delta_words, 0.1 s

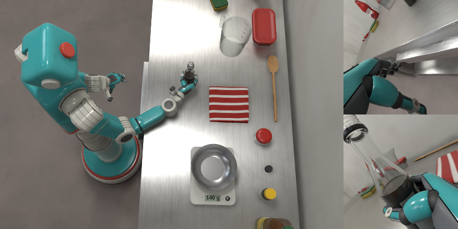R 59 1189 543, 1 1 100, 100 0 -1, 28, tips 11 10 82, 14 48 82, 3 47 83, -9 49 80, -18 55 72. L -231 1215 499, 0 100 0, -73 0 -68, 63, tips 10 8 81, 14 -69 82, 3 -70 83, -8 -70 80, -19 -69 68. Camera 2162, -1 95 30, 100 1 0

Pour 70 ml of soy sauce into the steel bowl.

R right 0 close 15t500521495i500489498m500492497r500496500l500498500 L right 0 tipaway 0
